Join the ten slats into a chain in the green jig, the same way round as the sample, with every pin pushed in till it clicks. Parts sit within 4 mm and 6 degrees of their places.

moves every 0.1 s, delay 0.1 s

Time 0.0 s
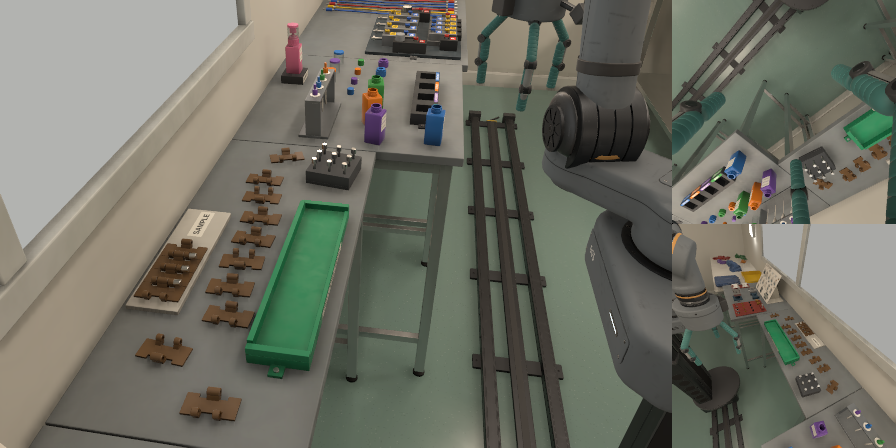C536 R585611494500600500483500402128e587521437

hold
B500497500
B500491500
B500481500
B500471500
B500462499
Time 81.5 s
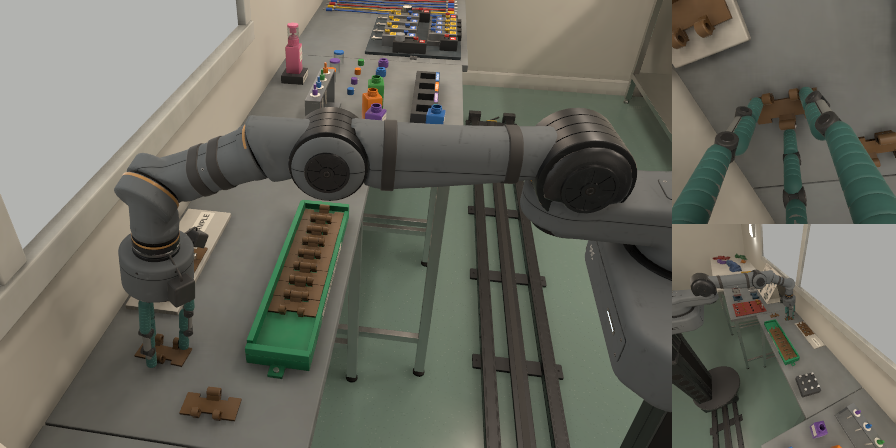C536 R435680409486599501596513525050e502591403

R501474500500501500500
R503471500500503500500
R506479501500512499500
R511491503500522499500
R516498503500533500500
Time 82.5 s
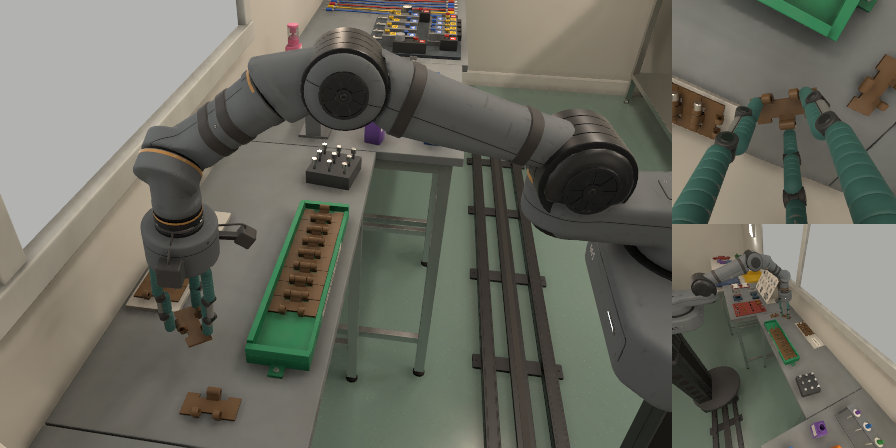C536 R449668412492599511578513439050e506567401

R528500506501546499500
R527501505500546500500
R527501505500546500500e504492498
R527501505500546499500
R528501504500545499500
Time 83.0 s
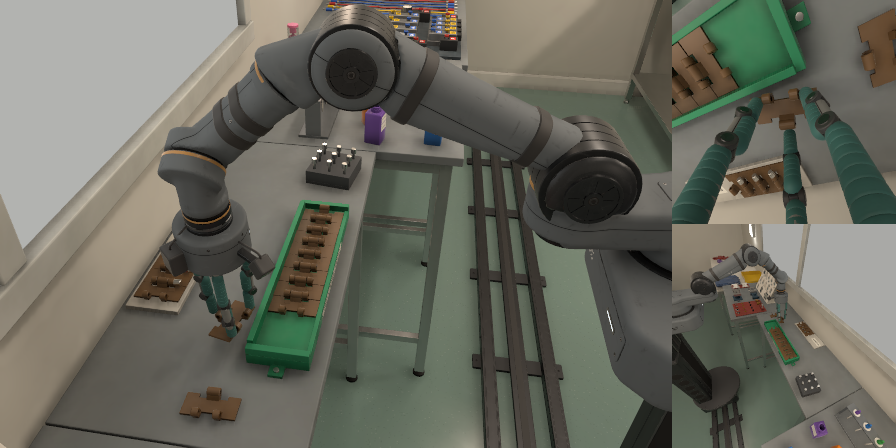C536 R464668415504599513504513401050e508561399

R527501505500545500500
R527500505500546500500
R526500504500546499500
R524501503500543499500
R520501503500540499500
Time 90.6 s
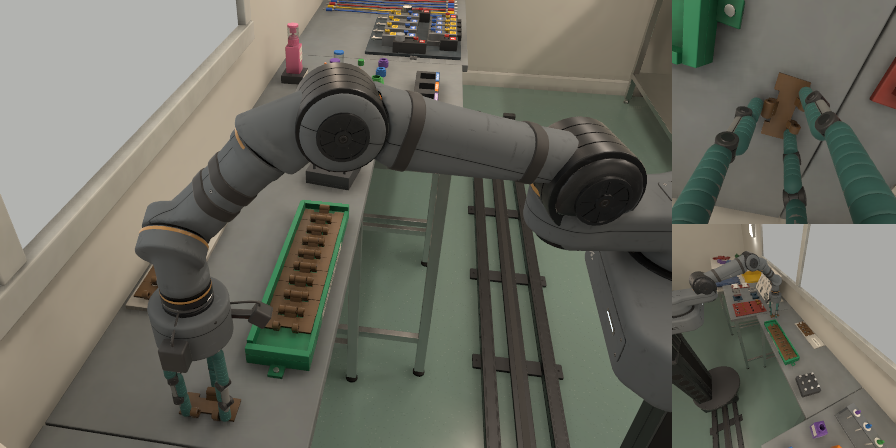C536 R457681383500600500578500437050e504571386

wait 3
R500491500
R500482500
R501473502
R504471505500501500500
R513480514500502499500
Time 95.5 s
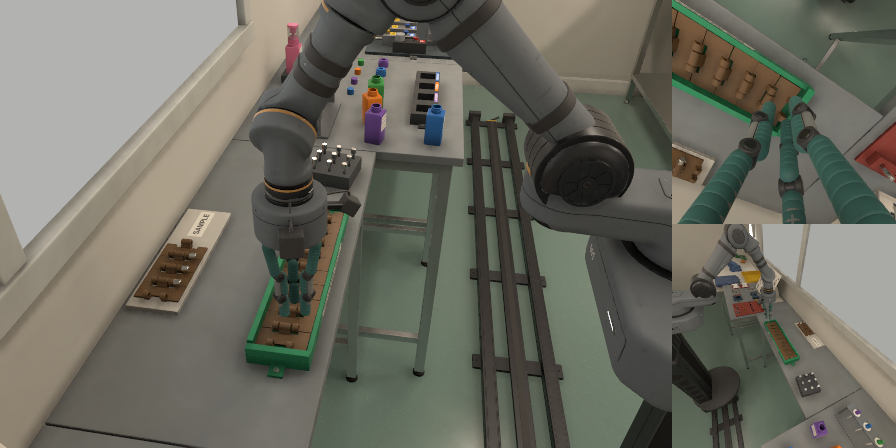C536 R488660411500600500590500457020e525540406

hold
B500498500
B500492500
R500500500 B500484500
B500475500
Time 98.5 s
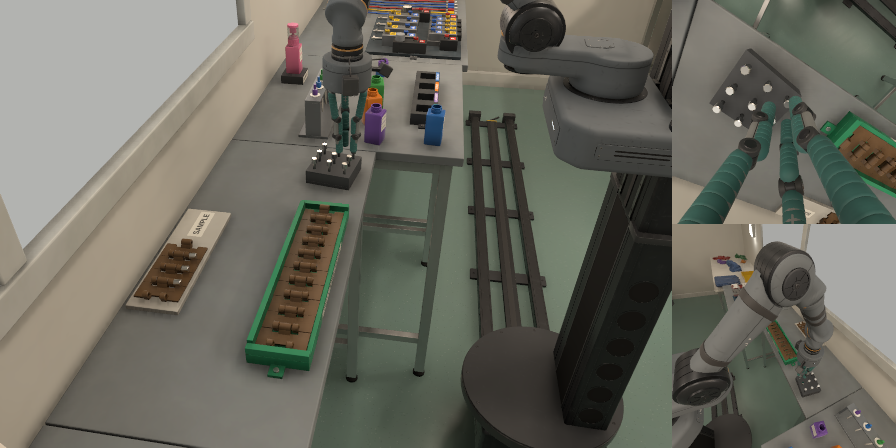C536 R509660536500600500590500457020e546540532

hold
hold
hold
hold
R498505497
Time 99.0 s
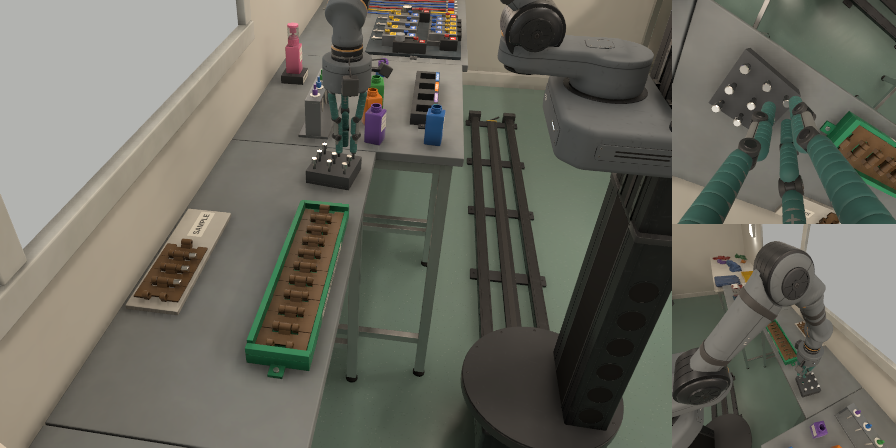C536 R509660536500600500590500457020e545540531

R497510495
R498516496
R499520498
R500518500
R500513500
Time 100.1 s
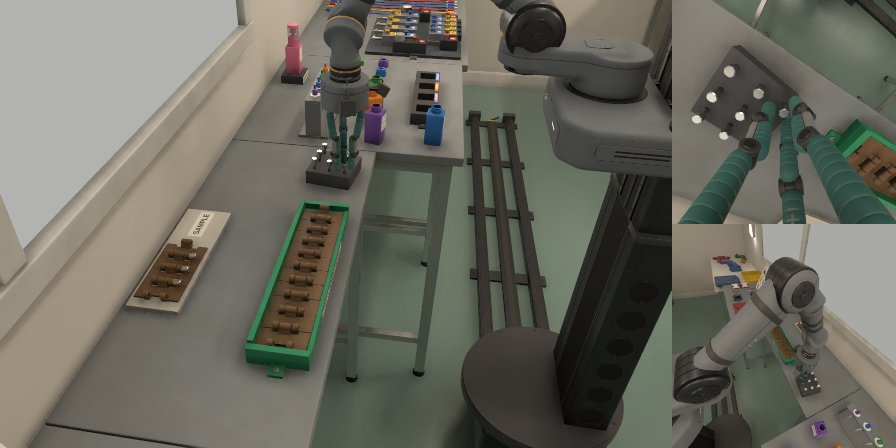C536 R508670534500600500590500457020e540546531

hold
hold
hold
hold
hold
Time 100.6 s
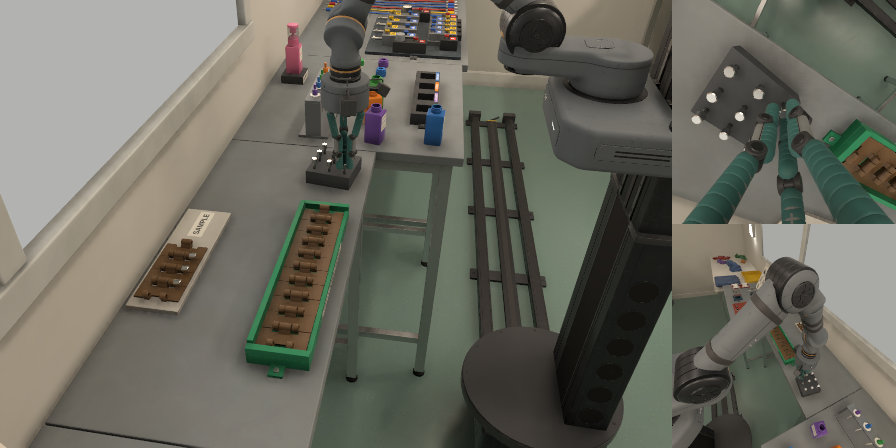C536 R508670534500600500590500457011e540546531

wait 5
R499500499
hold
hold
R500492500500500500500
R500483500
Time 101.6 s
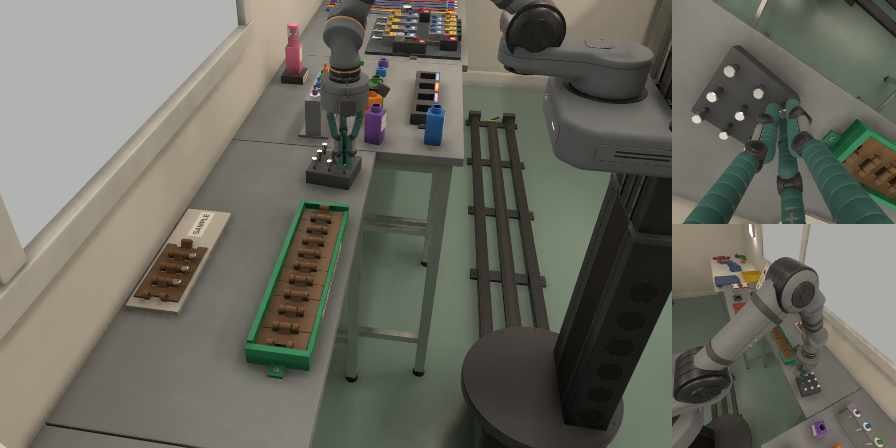C536 R508670534500600500590500457010e539546531

R500473500
R500468498500499500500
R499475492502496497500
R497486482505493494500
R494496467509488491500
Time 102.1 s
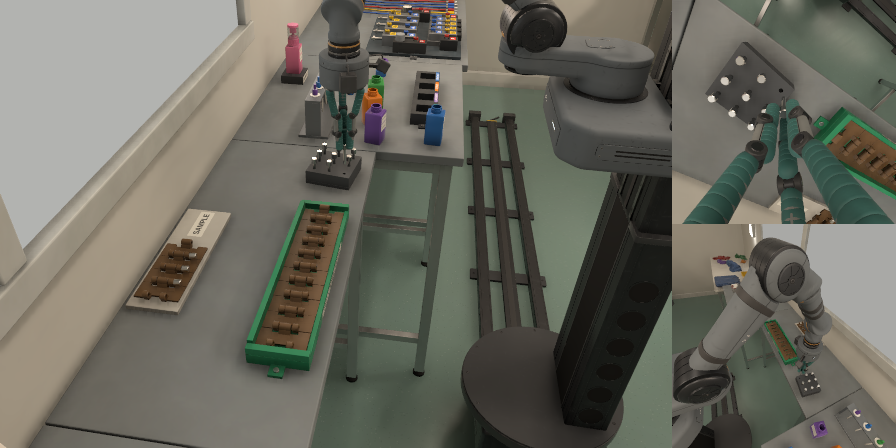C536 R508657533501600501591499460010e546539529

R493501454513482490500
R492503446518479490500
R492504442521478492500
R492505441523478496500
R493506441523478499500
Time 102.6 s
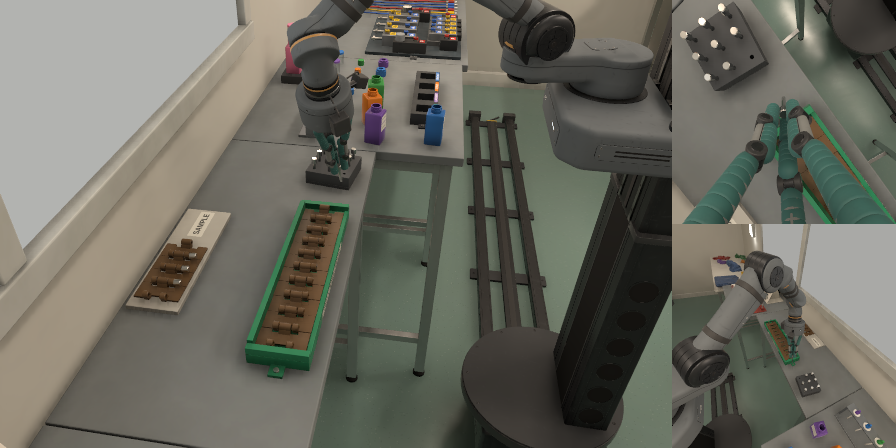C536 R504657505513593534599488492010e538549499

R494506441523478503500
R495507441523478508500
R496508441522478512500
R497509442519478514500
R498509443516478517500
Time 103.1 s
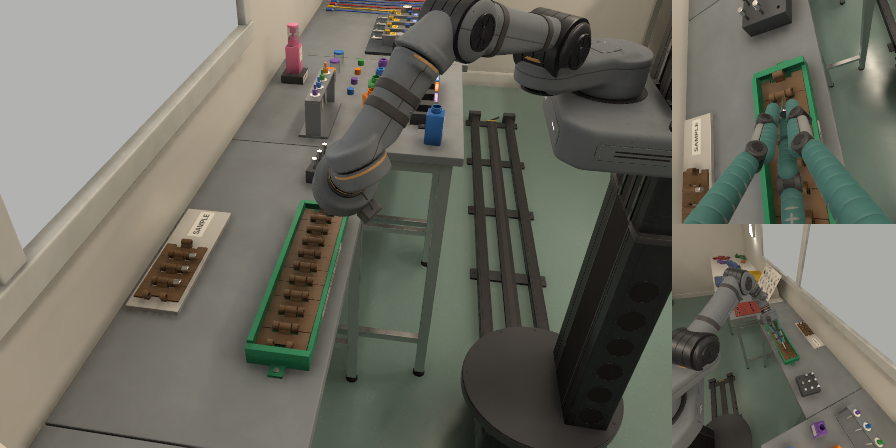C536 R501660473483570570596496528010e546569456

R500509444514478519500
R502509444511478521500
R503510445508477522500
R504510447504477523500
R506510449501477523500
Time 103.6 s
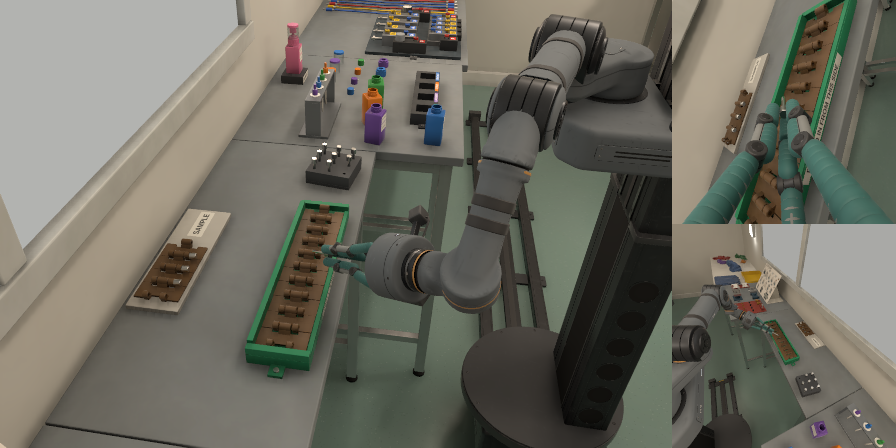C536 R502665443433537565574519565010e567591430

R507510450499476522500
R508510451497476521500
R507514456494478519500
R506517463493480516500
R502518477495485511500
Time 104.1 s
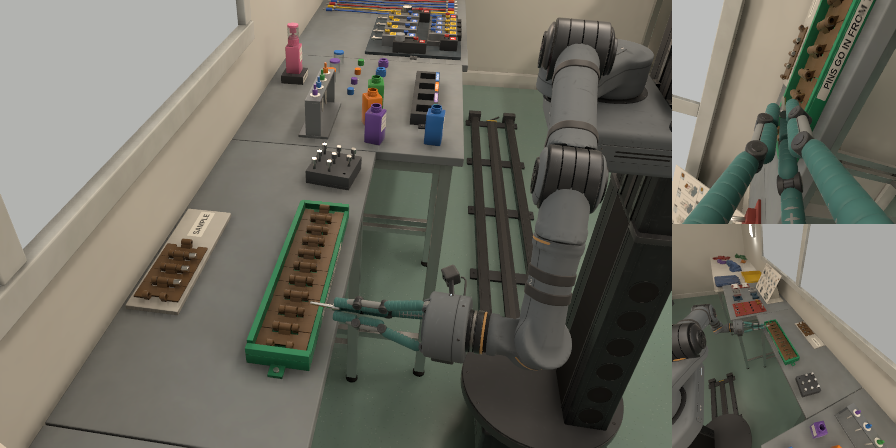C536 R506671416404507529529545585010e585614424

R498516489497491505500
R497510496
R498503499500499500500
hold
R500500501
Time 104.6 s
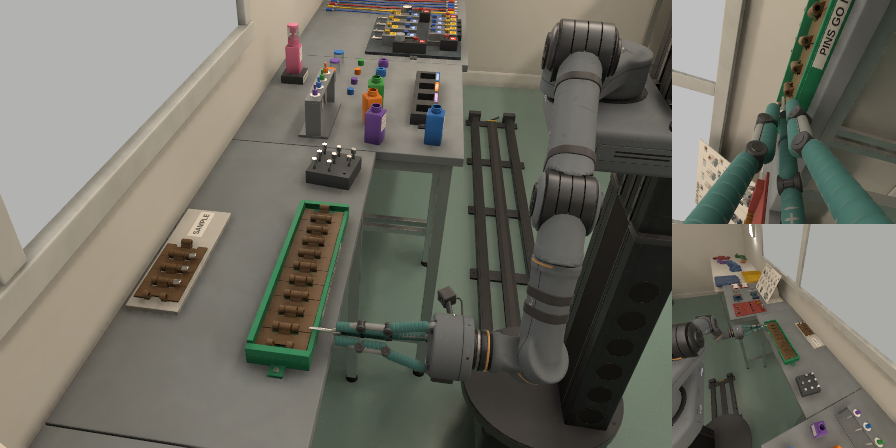C536 R506676411401500517515550585010e588626428

hold
hold
R496503502
R493505503
R492505503
R493502501
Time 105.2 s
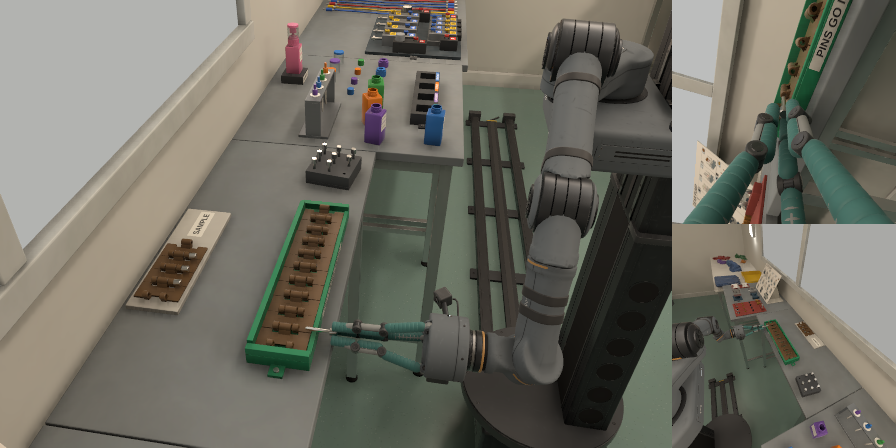C536 R504678412402500518515550585010e587628429

R494501500
R494500501
R495500501
R495500501
R494500501
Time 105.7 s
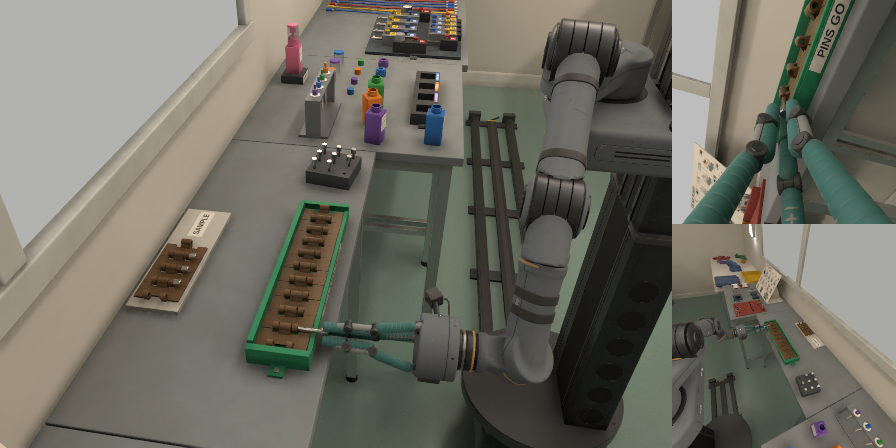C536 R501678413402500517515550585010e586629430

R494500501
R495500501
R497500501
hold
hold
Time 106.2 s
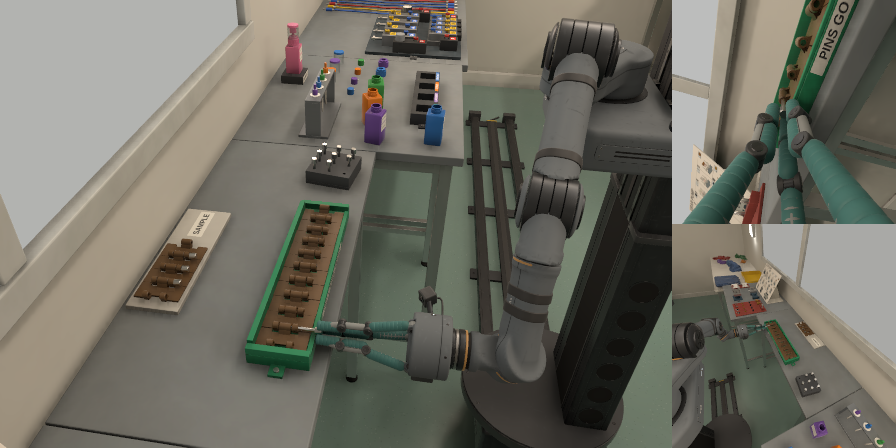C536 R499678413402500517515550585010e584630431

R500500500500500500510
R500500500500500500509
hold
hold
hold
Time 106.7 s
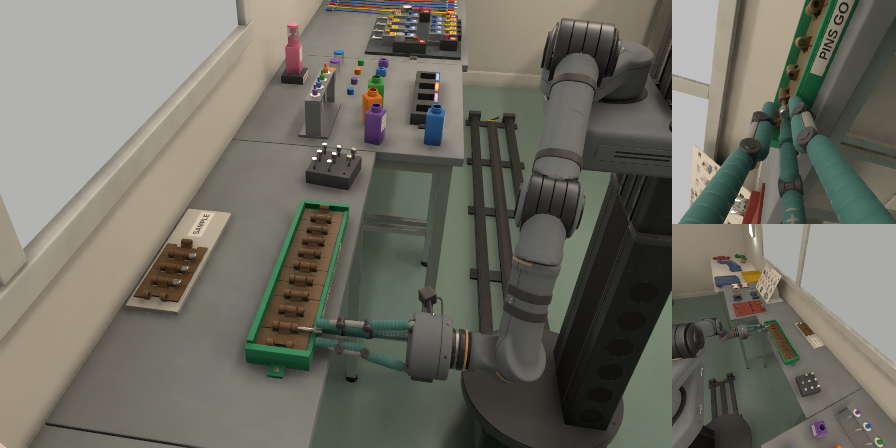C536 R499678413402500517515550585019e584630432

R505500499
R510500498
R509499499
R506497503
R502494508
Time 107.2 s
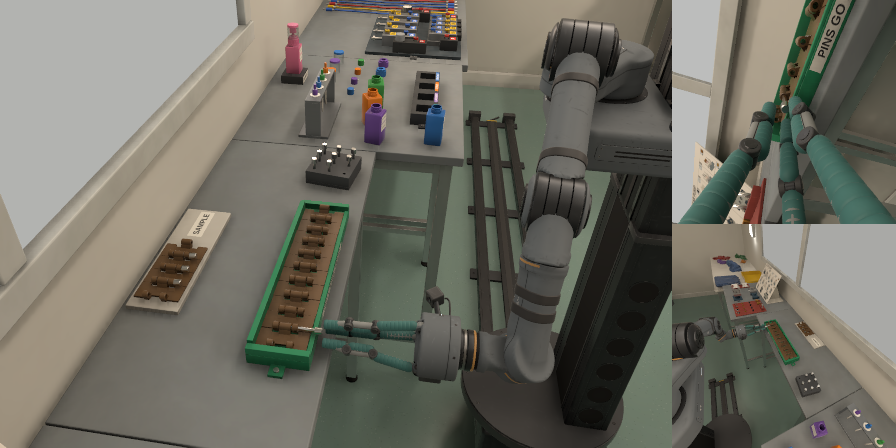C536 R502678413401500517515550585020e586629430

R500492510
R498494508
R497497505
R494499503
R491500503
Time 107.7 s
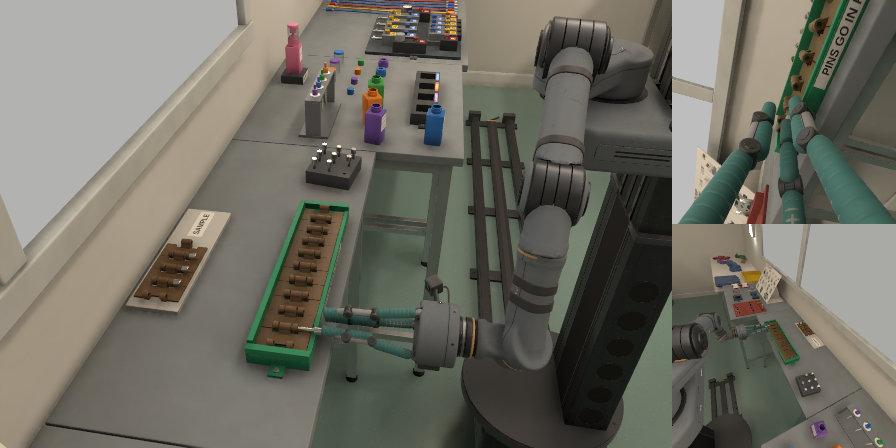C536 R501675417401500517515550585019e583623430

R490501504
R489501504
R488501504
R487501504
R489501505
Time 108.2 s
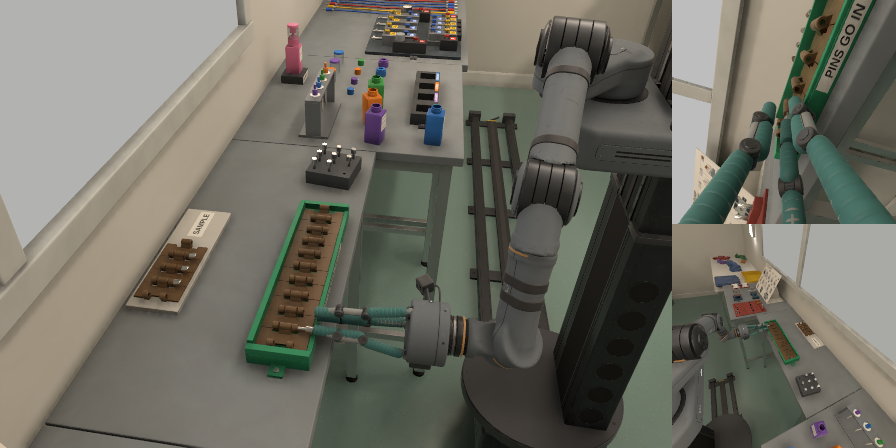C536 R498675417401500516514550585019e581623431

hold
R494500504
hold
hold
hold
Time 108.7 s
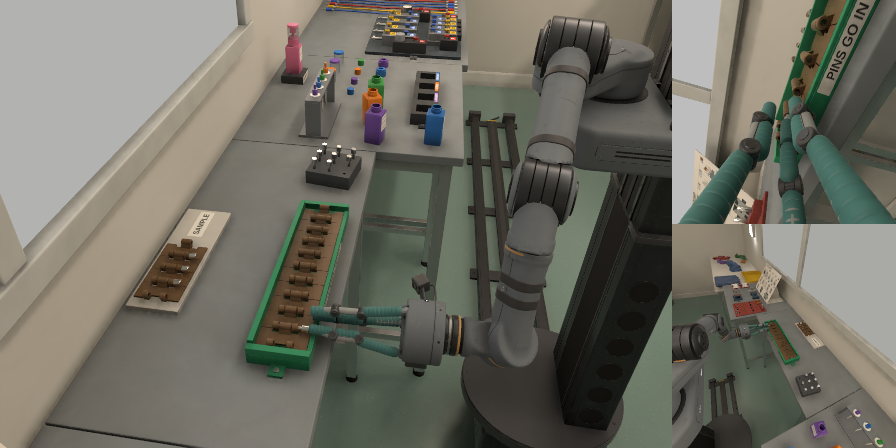C536 R496675418401500516514550585019e580624432

R491501504
R487501505
R487501505
R490501505
R491500505
hold
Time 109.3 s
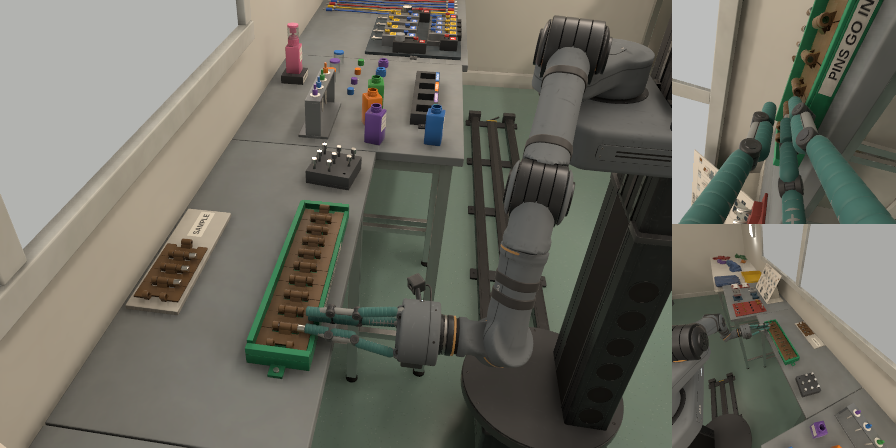C536 R495675418401500516514550585019e579624433

hold
hold
R496500504
R501499503
R504492501500502500500
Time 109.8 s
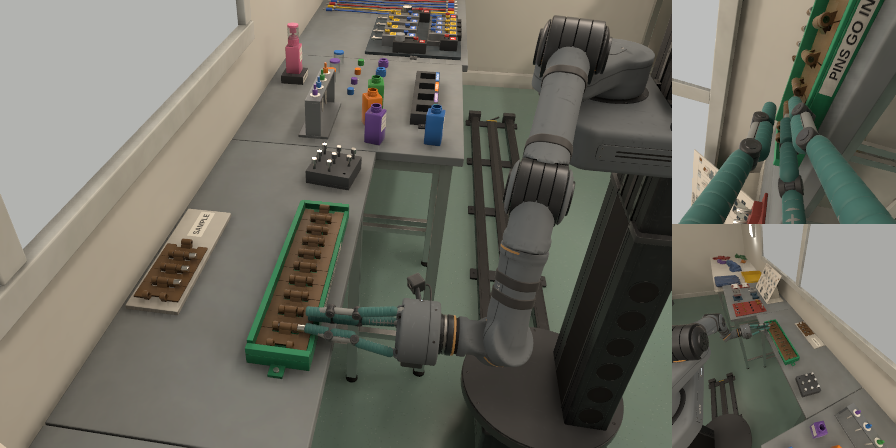C536 R495675418401500516514550585019e579624432

R506484503501503499500
R504482514503508496500
R499485529504515492500
R494490543505522487500
R493494553505527483500
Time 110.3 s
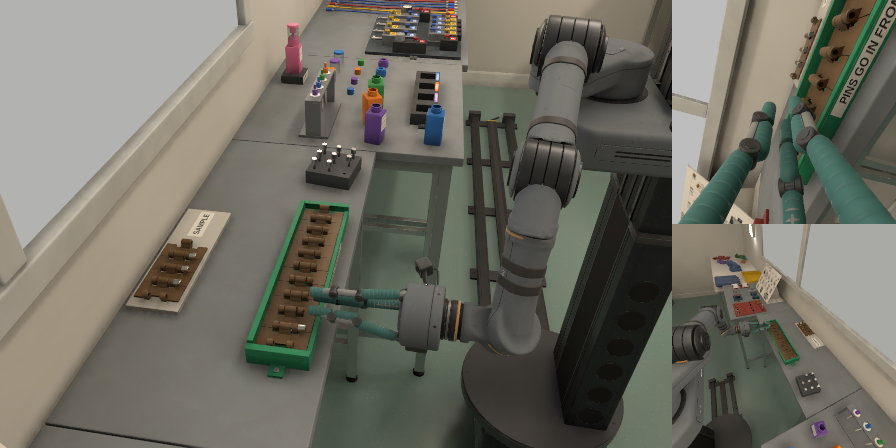C536 R496669424404506528528546585019e577612429

R495496558502528480500
R498496559499527479500
R500496559497526479500
R501496559494526479500
R503495559490526479500
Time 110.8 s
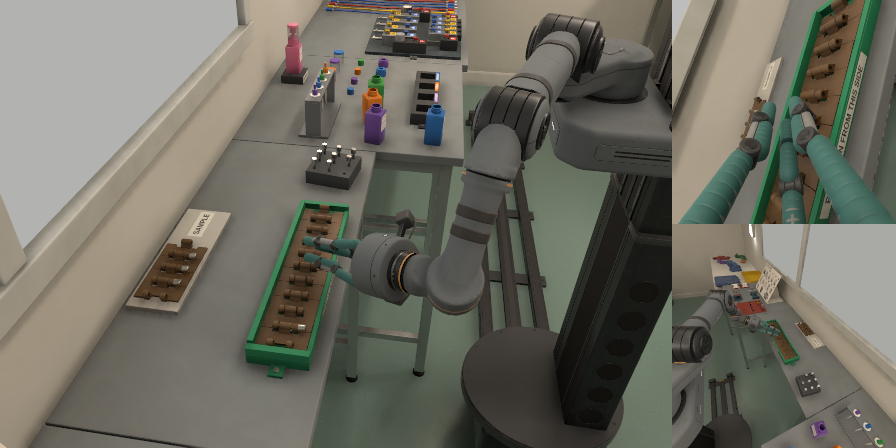C536 R494666455436535569577524559020e562594434

R505495559487525480500
R506495558484524482500
R507496556481523485500
R507496555478522488500
R507496554476522491500
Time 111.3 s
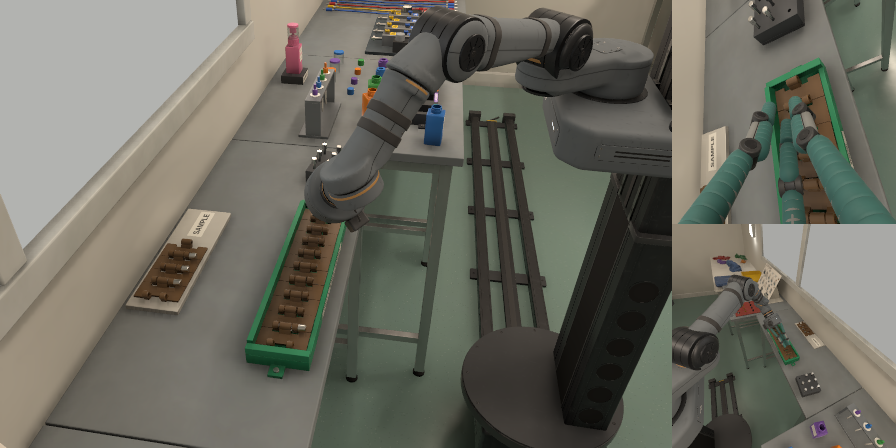C536 R497663486488568572599501515020e542574459

R506496554475522495500
R505496554474522499500
R504497554474521503500
R503498553475521507500
R501500551478520510500
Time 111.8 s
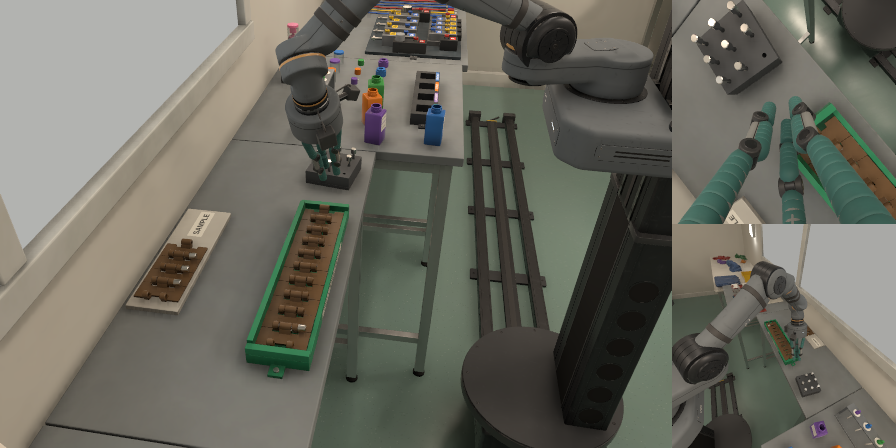C536 R499661515514594531597493478020e534554501

R500502546482518512500
R500503534488514510500
R500503520493509507500
R500502508
R500501502
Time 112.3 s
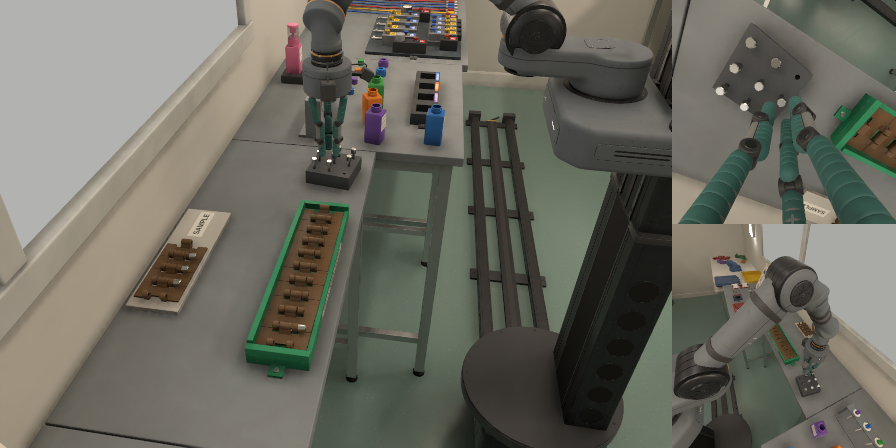C536 R499662537500600501588500452020e540546530

hold
hold
R500504499
R500508499
R500512499
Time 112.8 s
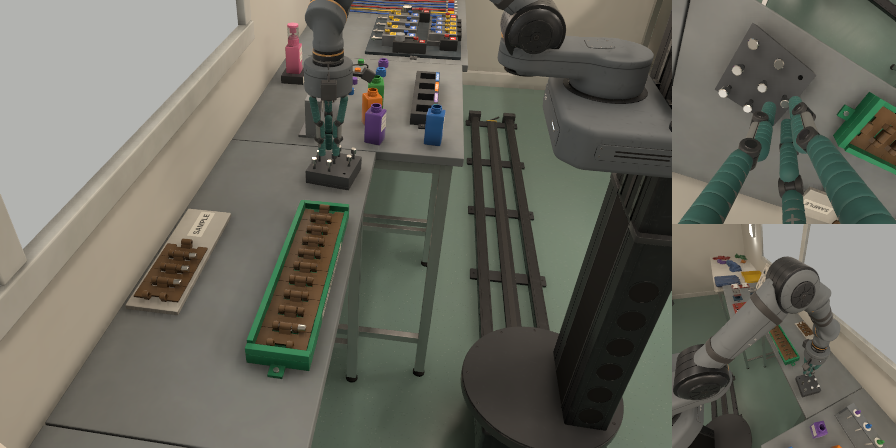C536 R500663537500600500587500451020e539546531

R500514499
R500513500
R500509500
R500504500
R500501500
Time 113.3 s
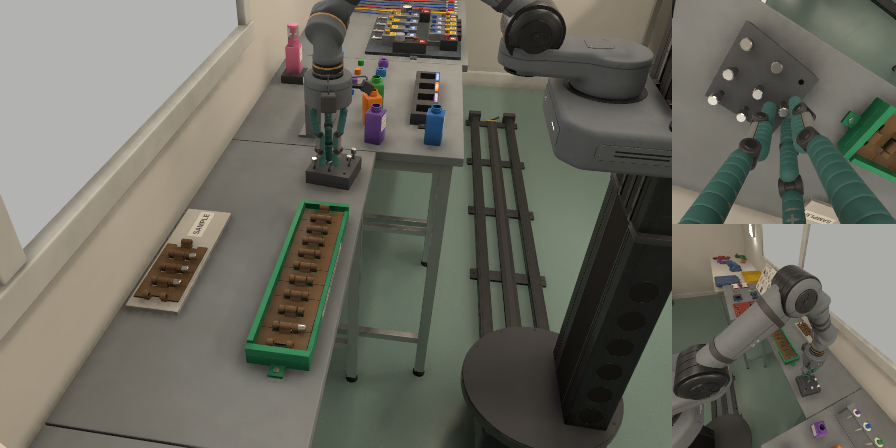C536 R499669537500600500587500451020e536550531

hold
R500500500500500500481
hold
hold
hold
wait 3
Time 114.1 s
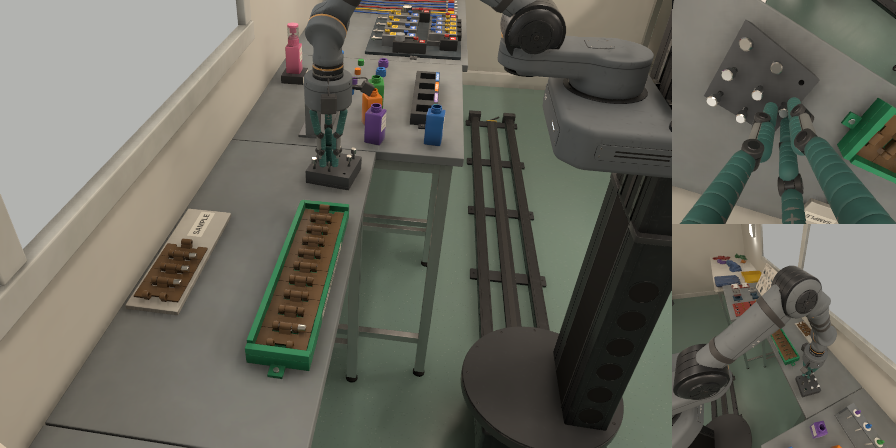C536 R499670537500600500587500451012e536550531

hold
hold
hold
hold
hold
R500492500
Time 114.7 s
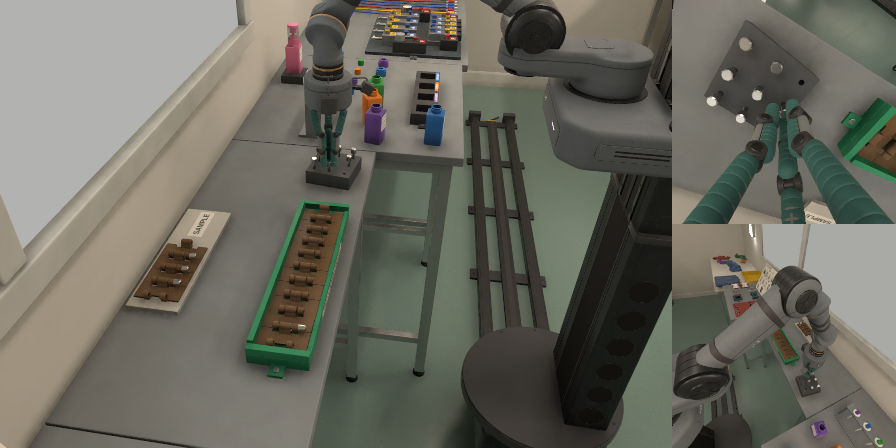C536 R499670537500600500587500451010e536550531

R500483500
R500473500
R500468499
R500474491502497497500
R499486481505493493500
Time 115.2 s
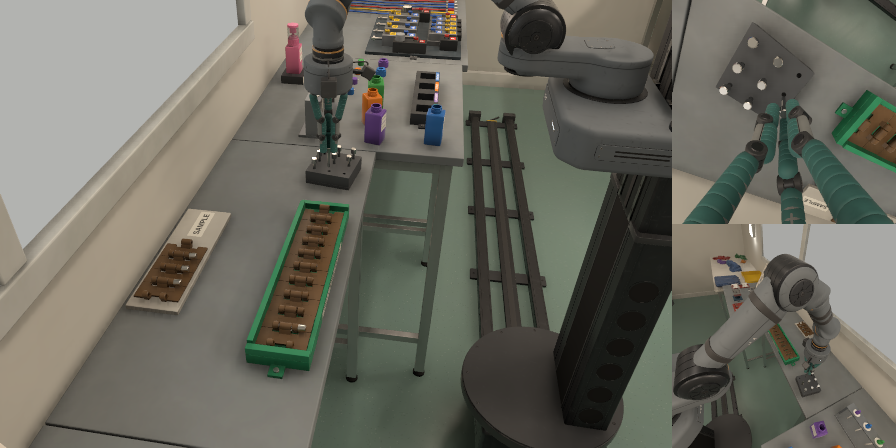C536 R499659537500600500587500451010e541544531

R498496466510487489500
R497502453515482487500
R498504446519480488500
R499504443522479491500
R499505443524479495500
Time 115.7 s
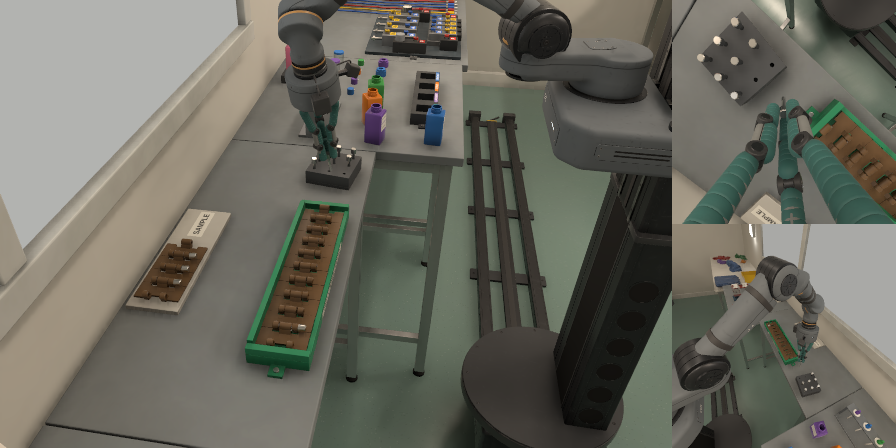C536 R499656518516596523596490474010e535551507

R499506444524478498500
R500507445524478502500
R501508446523478507500
R501508446522478511500
R502508446520478513500
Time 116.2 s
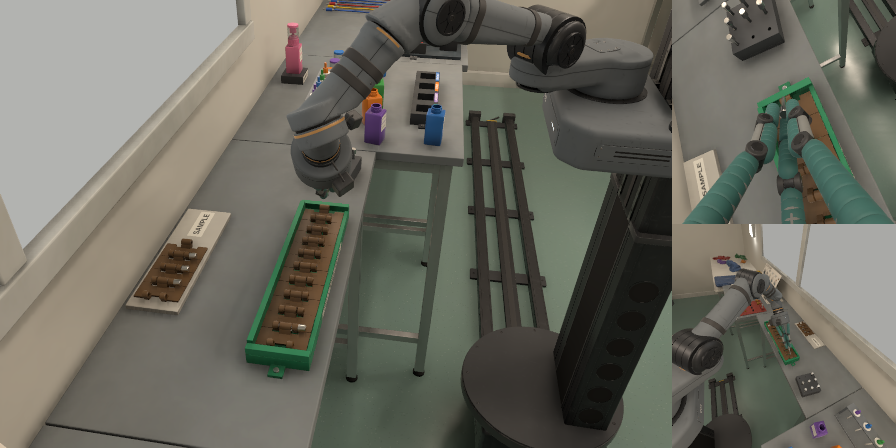C536 R499659487499575566599493509010e540569465

R503509447517478516500
R503509449514477518500
R505508450511476519500
R506508450508476520500
R507509451505476521500
